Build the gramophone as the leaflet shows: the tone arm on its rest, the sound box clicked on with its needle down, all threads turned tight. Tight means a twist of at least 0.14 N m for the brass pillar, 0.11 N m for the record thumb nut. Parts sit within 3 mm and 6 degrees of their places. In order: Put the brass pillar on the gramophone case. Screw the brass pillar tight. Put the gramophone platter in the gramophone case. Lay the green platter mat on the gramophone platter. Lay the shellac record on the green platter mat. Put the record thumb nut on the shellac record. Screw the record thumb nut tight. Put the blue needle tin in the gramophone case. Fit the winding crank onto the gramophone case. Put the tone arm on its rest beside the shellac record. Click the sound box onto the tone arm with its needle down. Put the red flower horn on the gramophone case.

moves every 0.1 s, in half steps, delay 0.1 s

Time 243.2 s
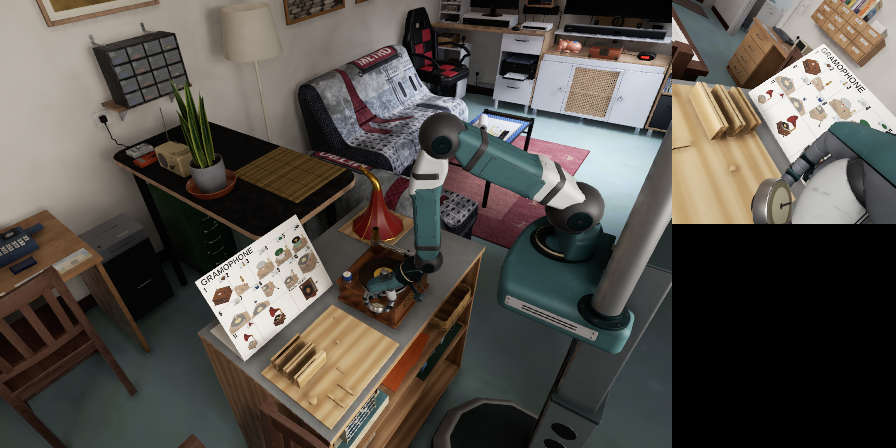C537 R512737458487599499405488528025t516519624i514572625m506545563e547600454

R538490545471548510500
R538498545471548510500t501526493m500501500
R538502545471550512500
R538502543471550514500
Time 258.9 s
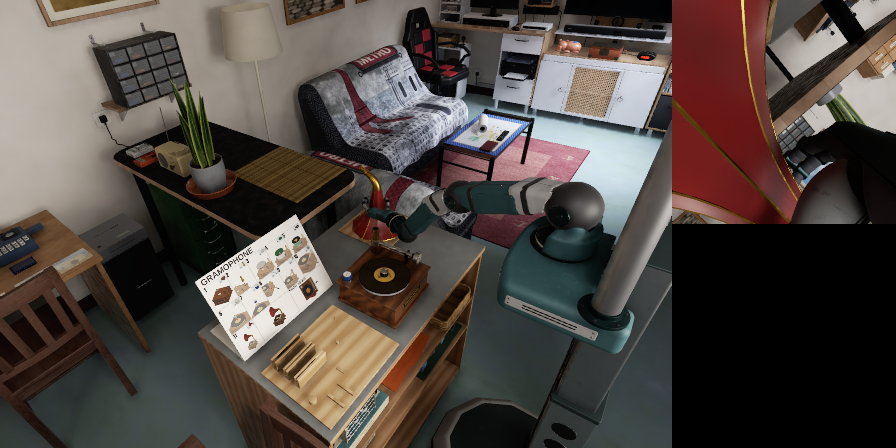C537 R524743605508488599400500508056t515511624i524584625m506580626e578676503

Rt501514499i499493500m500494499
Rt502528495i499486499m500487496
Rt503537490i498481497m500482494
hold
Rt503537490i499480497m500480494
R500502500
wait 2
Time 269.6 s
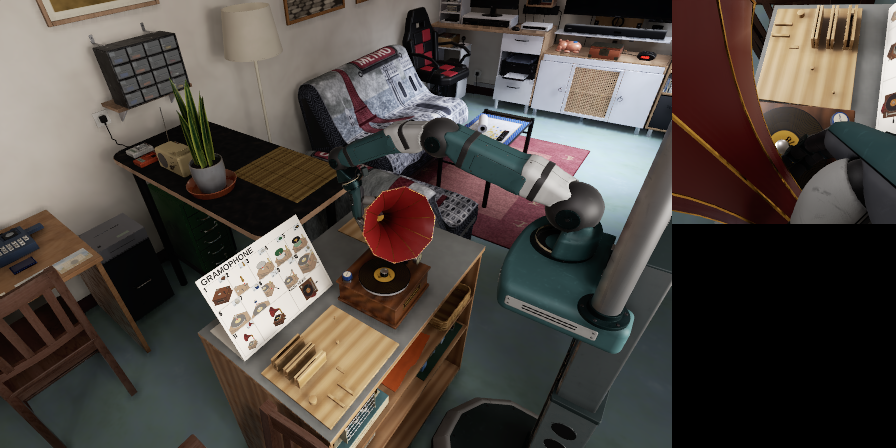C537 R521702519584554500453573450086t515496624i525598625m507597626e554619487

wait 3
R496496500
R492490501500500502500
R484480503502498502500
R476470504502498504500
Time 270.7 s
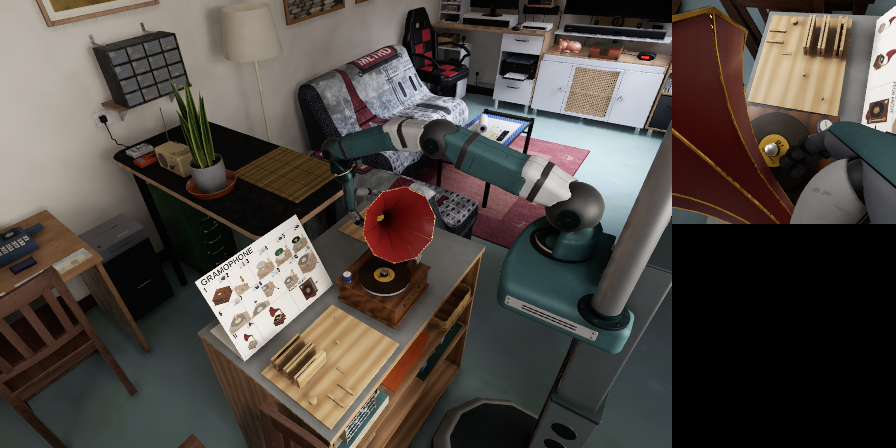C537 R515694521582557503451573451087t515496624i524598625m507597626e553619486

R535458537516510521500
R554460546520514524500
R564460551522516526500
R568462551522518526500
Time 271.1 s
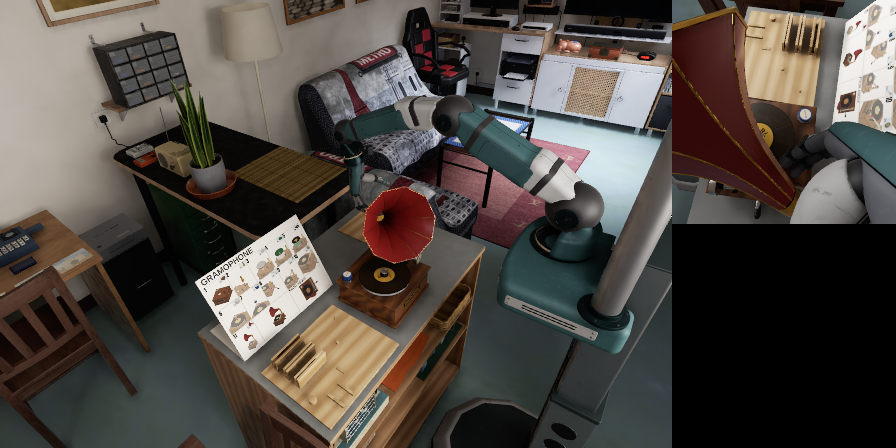C537 R520686528573568505438570463087t515496624i524598625m506597626e562601486

R562466545522516522500
R553472538520514518500
R536480527515510513500
R522486518509506509500
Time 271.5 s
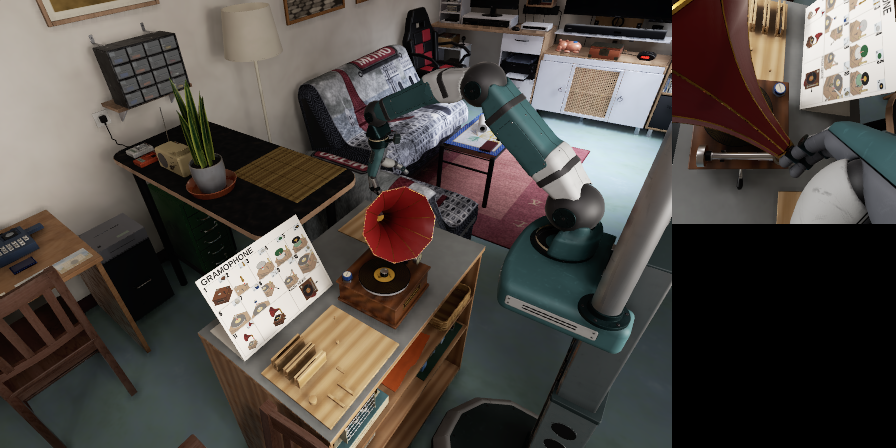C537 R533680538562578508424563482087t515496624i524598625m506597626e576585483

R509494507504502504500
hold
R500500500
hold
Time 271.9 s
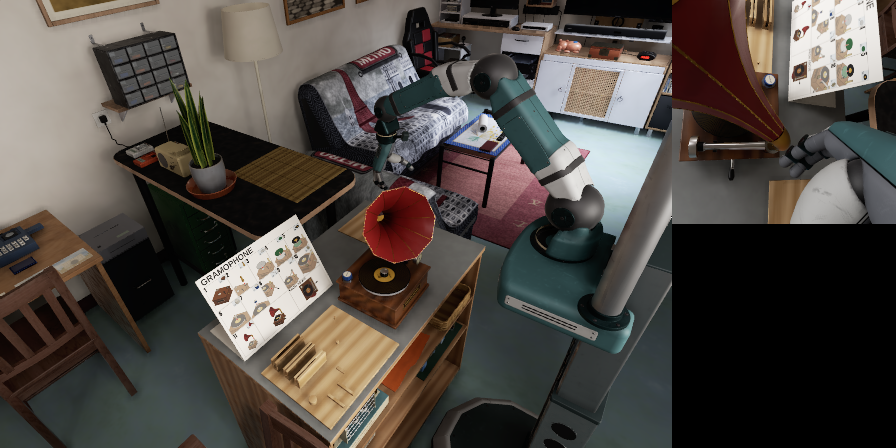C537 R536678540559580510421560486087t515496624i524598625m506597626e580582482

hold
hold
R498502498
hold
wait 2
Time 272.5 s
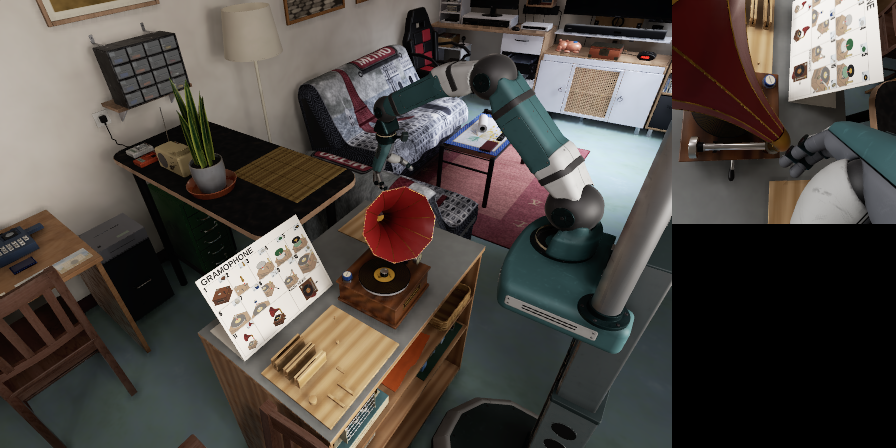C537 R535678540559580510421560486087t515496624i524598625m506597626e580582482

hold
hold
hold
hold
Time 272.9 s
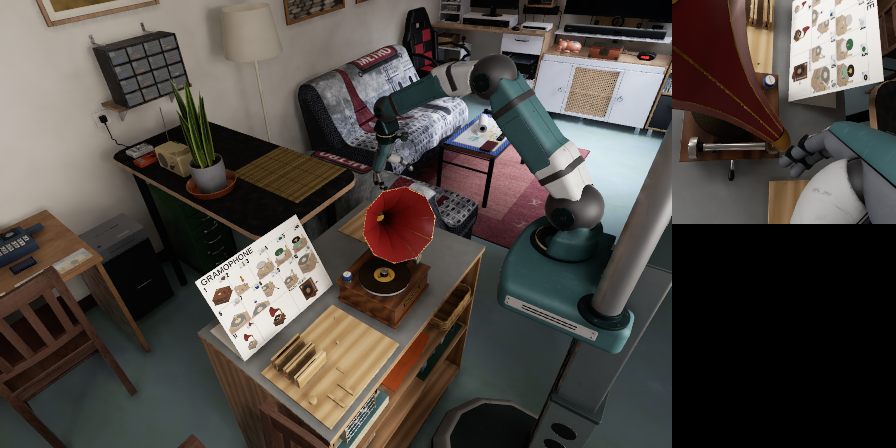C537 R535678540559580510421560486087t515496624i524598625m506597626e580582482

hold
hold
hold
hold
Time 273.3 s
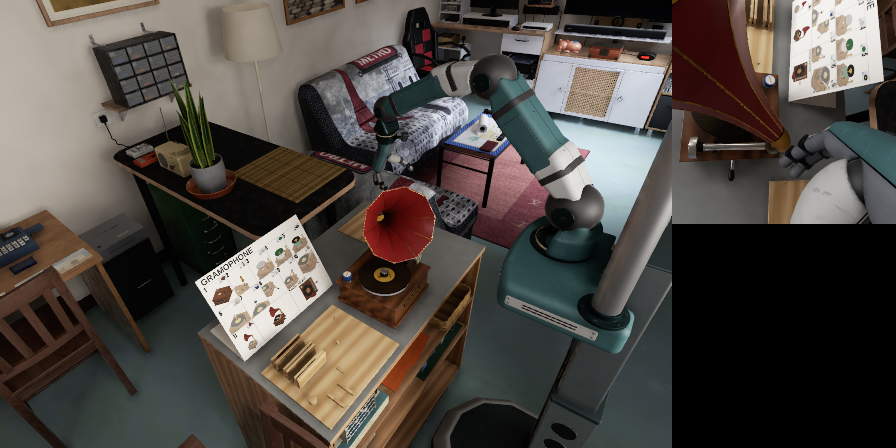C537 R535678540559580510421560486087t515496624i524598625m506597626e580582482

done
